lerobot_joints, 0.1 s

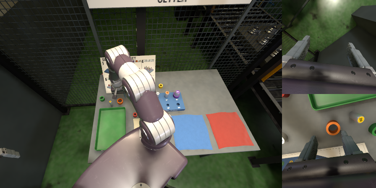R joints 12 52 28 80 -1 20 29, 467 -274 94, 0 -1 -100, 64 77 -1, 62. L joints 26 37 9 96 0 38 -26, 446 378 262, 0 0 -100, 0 100 0, 94. Torso joints 894. Base. Head -43 57. Camera -5 -47 906, 39 -37 -84, -68 -73 0
{"right_j1.pos": 11.8, "right_j2.pos": 51.8, "right_j3.pos": 27.8, "right_j4.pos": 79.9, "right_j5.pos": -1.3, "right_j6.pos": 20.5, "right_j7.pos": 28.9, "right_grip.pos": 66, "left_j1.pos": 26.2, "left_j2.pos": 37.3, "left_j3.pos": 8.5, "left_j4.pos": 96.3, "left_j5.pos": 0.0, "left_j6.pos": 37.8, "left_j7.pos": -26.2, "left_grip.pos": 100, "t1.pos": 893.9, "forward.pos": 0.0, "left.pos": 0.0, "turn_left.pos": 0.0, "pan.pos": -43.0, "tilt.pos": 57.2}

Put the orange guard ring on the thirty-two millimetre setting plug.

{"right_j1.pos": 10.2, "right_j2.pos": 54.6, "right_j3.pos": 27.4, "right_j4.pos": 77.4, "right_j5.pos": -0.3, "right_j6.pos": 20.2, "right_j7.pos": 29.5, "right_grip.pos": 66, "left_j1.pos": 26.3, "left_j2.pos": 37.3, "left_j3.pos": 8.5, "left_j4.pos": 96.4, "left_j5.pos": 0.1, "left_j6.pos": 37.8, "left_j7.pos": -26.3, "left_grip.pos": 100, "t1.pos": 894.0, "forward.pos": 0.1, "left.pos": 0.0, "turn_left.pos": 0.0, "pan.pos": -42.9, "tilt.pos": 57.2}
